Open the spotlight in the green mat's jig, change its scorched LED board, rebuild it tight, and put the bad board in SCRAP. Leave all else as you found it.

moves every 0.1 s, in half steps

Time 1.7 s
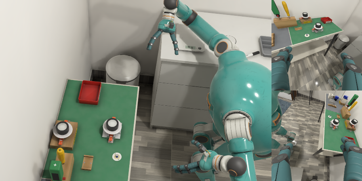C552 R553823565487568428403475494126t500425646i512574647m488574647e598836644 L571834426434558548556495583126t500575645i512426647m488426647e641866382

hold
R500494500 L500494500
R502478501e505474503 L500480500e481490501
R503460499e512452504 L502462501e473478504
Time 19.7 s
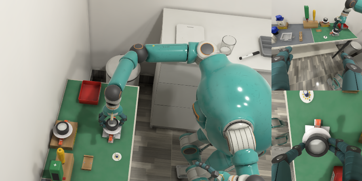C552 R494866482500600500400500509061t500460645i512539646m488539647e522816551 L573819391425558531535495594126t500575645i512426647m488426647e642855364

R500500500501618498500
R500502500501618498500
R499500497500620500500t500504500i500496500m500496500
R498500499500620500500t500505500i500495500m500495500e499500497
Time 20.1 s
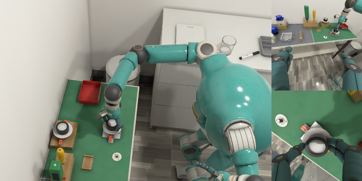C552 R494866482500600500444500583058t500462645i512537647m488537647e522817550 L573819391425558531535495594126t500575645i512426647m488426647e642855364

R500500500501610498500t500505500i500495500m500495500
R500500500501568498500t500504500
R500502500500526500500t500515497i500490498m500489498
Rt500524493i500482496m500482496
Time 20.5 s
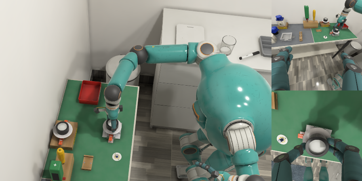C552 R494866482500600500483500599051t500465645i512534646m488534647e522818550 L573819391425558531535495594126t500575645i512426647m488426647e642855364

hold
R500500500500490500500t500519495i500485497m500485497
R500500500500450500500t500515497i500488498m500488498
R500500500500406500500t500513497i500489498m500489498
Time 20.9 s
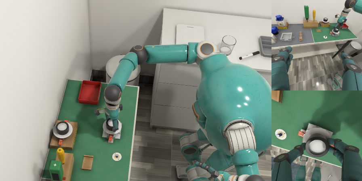C552 R494866482500600500459500591051t500466645i512534646m488534647e522818550 L573819391425558531535495594126t500575645i512426647m488426647e642855364

R500500500499386502500t500512498i500491499m500490498
R500500500499382502500t500511498m500491499e499486506
R501500503499382502500
R501500503500380500500t500511498
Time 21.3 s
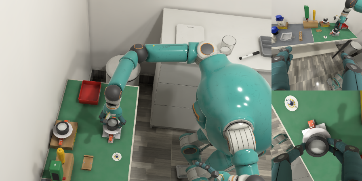C552 R494866482500600500403500526051t500465645i512534646m488534647e522816551 L573819391425558531535495594126t500575645i512426647m488426647e642855364

R499500502500380500500m500492499
R499500502499382502500
R499500502499380502500t500510499i500492499e499490502
R499500502500382500500
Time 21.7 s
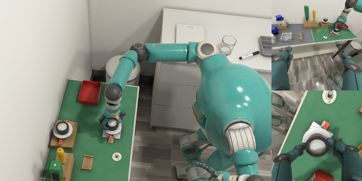C552 R494866483500600500419500442052t500465645i512534646m488534647e522815551 L573819391425558531535495594126t500575645i512426647m488426647e642855364

R497500501500380500500
R497500501499380502500t500510498
R497500501499380502500t500509498i500493499m500493499
R497500501499382502500e499490502
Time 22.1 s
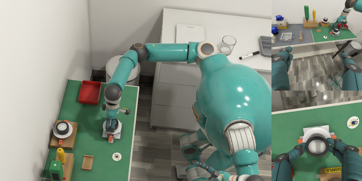C552 R494866483500600500494500400052t500465645i512534647m488534647e522815551 L573819391425558531535495594126t500575645i512426647m488426647e642855364

R498500499499382502500
R498500499499382502500
R498500499500382500500
R498500499500382500500
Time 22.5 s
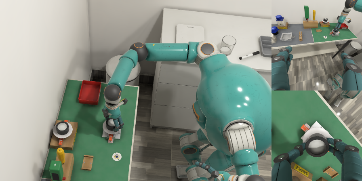C552 R493866483500600500574500433052t500465645i512534647m488534647e522814551 L573819391425558531535495594126t500575645i512426647m488426647e642855364

R498500499499382502500e500494500
R498500499499382502500
R499500497499380502500
R499500497500382500500t500507499i500494499m500494499
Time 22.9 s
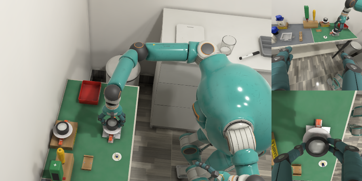C552 R493866482500600500599500515052t500465645i512534647m488534647e522813551 L573819391425558531535495594126t500575645i512426647m488426647e642855364

R499500497500382500500t500502500i500498500m500498500e501492498
R501500498499390502500t500499500i500501500m500501500
R500500500499430502500t500498500i500502500m500502500
R500502500500476500500t500497500i500503500m500503500
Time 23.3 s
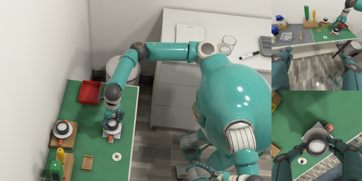C552 R493866482500600500571500571056t500464645i512536647m488536647e522812551 L573819391425558531535495594126t500575645i512426647m488426647e642855365

Rt500496500i500503500m500503500
R500500500
R500500500500508500500
R500500500500548500500
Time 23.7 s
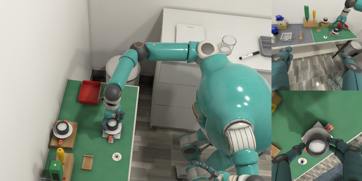C552 R493866482500600500575500566061t500460645i512539647m488539647e522812551 L573819391425558531535495594126t500575645i512426647m488426647e642855365

R499500502501592498500
R499500502501612498500e501498503
R499500502500614500500
R499498502500616500500
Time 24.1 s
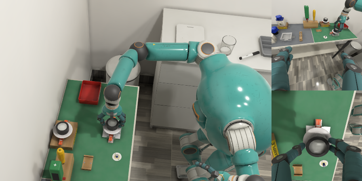C552 R493866482500600500600500491061t500460645i512539647m488539647e522812551 L573819391425558531535495594126t500575645i512426647m488426647e642855365

R502500501501618498500
R502500501501618498500
R500500500500614500500e499498502
R500500500500616500500
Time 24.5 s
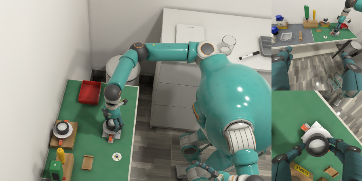C552 R493866483500600500556500417061t500460645i512539647m488539647e522813551 L573819391425558531535495594126t500575645i512426647m488426647e642855364

R502500501500616500500
R502500501501614498500
R502500501499614497500e500500500
R502500501500616500500
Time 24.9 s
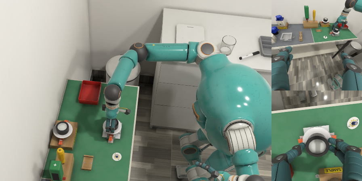C552 R494866483500600500485500401061t500460645i512539647m488539647e522814551 L573819391425558531535495594126t500575645i512426647m488426647e642855364

R502500501500616500500
R501502498501614498500
R501500498501616498500e499500497
R501500498500616500500
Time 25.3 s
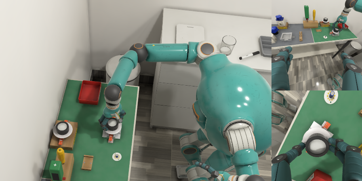C552 R494866483500600500409500458061t500460645i512539647m488539647e522815551 L573819391425558531535495594126t500575645i512426647m488426647e642855364

R500500500500614500500t500504500i500496500m500496500
R500500500500614500500t500505500i500495500m500495500
R499500497500610500500t500505500i500495500m500495500
R501500498500568500500t500504499m500497499
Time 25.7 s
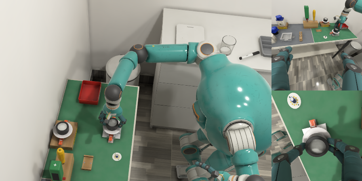C552 R494866482500600500406500535055t500463646i512535647m488535647e522816551 L573819391425558531535495594126t500575645i512426647m488426647e642855364

Rt500514497i500490498m500490498
R500500500500504500500t500524494i500483496m500482496
Rt500524494i500482496m500482496
Rt500523494
R497498501500492500500t500518496i500486497m500486497e500492500
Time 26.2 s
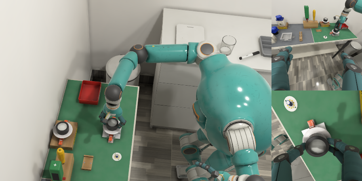C552 R494866482500600500408500539051t500466645i512534646m488534646e522817551 L573819391425558531535495594126t500575645i512426647m488426647e642855364

R497498501500452500500t500515497i500488498m500488498e500492500
R499498502500408500500t500514497i500489498m500489498
R500500500500390500500t500513497m500490498
R500498500499384502500t500513498i500490499e500490504
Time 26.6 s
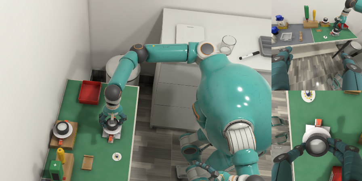C552 R494866482500600500401500484052t500465645i512534646m488534646e522816551 L573819391425558531535495594126t500575645i512426647m488426647e642855364

R499498502499382502500
R499498502499384502500t500513498
R499500502500386500500m500491499
R499500502500384500500t500512498
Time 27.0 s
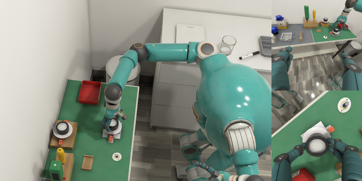C552 R494866483500600500448500414052t500465645i512534647m488534647e522815551 L573819391425558531535495594126t500575645i512426647m488426647e642855364

R500500500500384500500e500492500
R498500499499384502500t500511498i500491498
R497500501499384502500m500491498
R500500500499384502500t500510498
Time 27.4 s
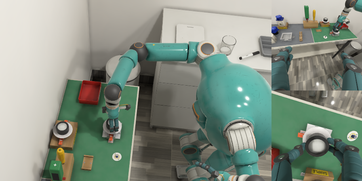C552 R493866483500600500532500405052t500465645i512535647m488534647e522814551 L573819391425558531535495594126t500575645i512426647m488426647e642855364

R500500500500384500500e500492500
R498500499500384500500
R498500499499386502500t500512498i500490499
R498500499499386502500
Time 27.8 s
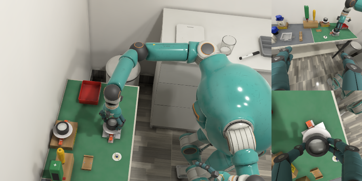C552 R493866482500600500593500463052t500465645i512534646m488534647e522813551 L573819391425558531535495594126t500575645i512426647m488426647e642855364

R498500499499384502500
R498500499499386502500e500494500
R500496500499384502500
R500494500501392503500
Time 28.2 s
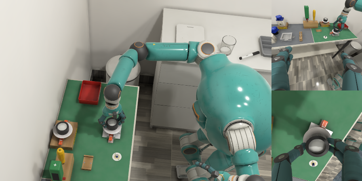C552 R493865482500600500589500547052t500465645i512535647m488535646e522812551 L573819391425558531535495594126t500575645i512426647m488426647e642855364

R500496500502432501500
hold
R501500498500496500500
hold
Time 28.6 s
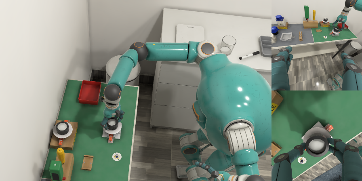C552 R493865482500600500570500571052t500465645i512535647m488534646e522812551 L573819391425558531535495594126t500575645i512426647m488426647e642855364

R500500500t500510498i500491498m500491499
R500492500
R500480500
R500456500500506500500
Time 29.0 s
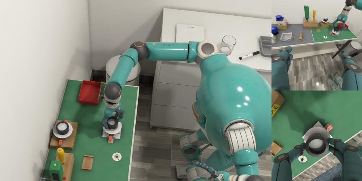C552 R493862482500600500571500571052t500465645i512534646m488534647e522811551 L573819391425558531535495594126t500575645i512426647m488426647e642855364

R502438505500514500500t500512498i500490499m500491499e501462503
R508440527498530499500e501464528
R516458556500546500500
R521486577500560500500
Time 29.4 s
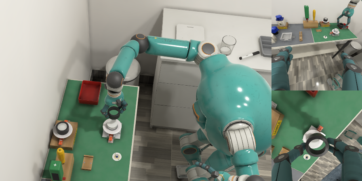C552 R496851490499600500587501549052t500465645i512534647m488534647e523805557 L573819391425558531535495594126t500575645i512426647m488426647e642855364

R522508586501568498500
R524522592501572498500
R523526589500572500500t500510498i500491498
R522538582501570498500e528508580
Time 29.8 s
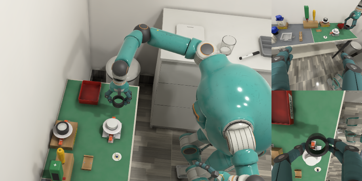C552 R501856510499600500600501497052t500465645i512534647m488534647e527807577 L573819391425558531535495594126t500575645i512426647m488426647e642855364

R518552568501566498500
R511572540501556498500
R502586513498546499500
R498576499500526500500
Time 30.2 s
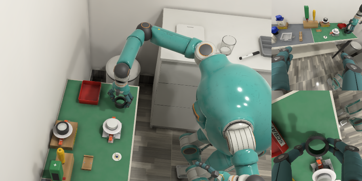C552 R503872517500600500591500459052t500465645i512534646m488534647e531813587 L573819391425558531535495594126t500575645i512426647m488426647e642855364

R498556499
R500532500500502500500
R500516500t500509498i500493499m500494499
R500506500t500503500i500498500m500498500
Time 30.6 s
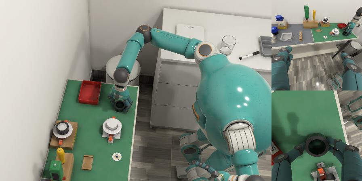C552 R503878517500600500591500458052t500464645i512534646m488534647e531817586 L573819391425558531535495594126t500575645i512426647m488426647e642855364

R500502500t500499500i500501500m500501500
Rt500498500i500502500m500502500
Rt500497500i500503500m500503500
Rt500496500i500504500m500504500
Rt500495500i500505500m500505500
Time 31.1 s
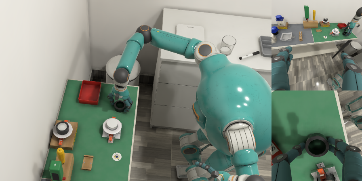C552 R503878517500600500591500458059t500461646i512538647m488537647e531817586 L573819391425558531535495594126t500575645i512426647m488426647e642855364

Rt500497500
Ri500502500
hold
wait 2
R500476500
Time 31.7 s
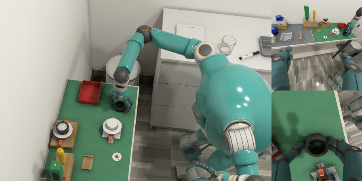C552 R503878517500600500591500458065t500458646i512541647m488541647e531817586 L573819391425558531535495594126t500575645i512426647m488426647e642855364

R500452500500504500500
R498428495500518500500e497460496
R497418485500536500500t500501500i500499500m500499500
R490426459500552500500t500504500i500497500m500497500
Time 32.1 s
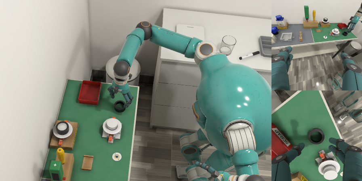C552 R502862515500600500581500441065t500459646i512540647m488540647e530810585 L573819391425558531535495594126t500575645i512426647m488426647e642855364

R485446431501560498500t500501500i500499500m500500499
R477458415501566498500t500504500i500497500m500497500
R475466410500572500500t500499500i500499500m500499500
R477470411500572500500t500499500i500500501m500500501
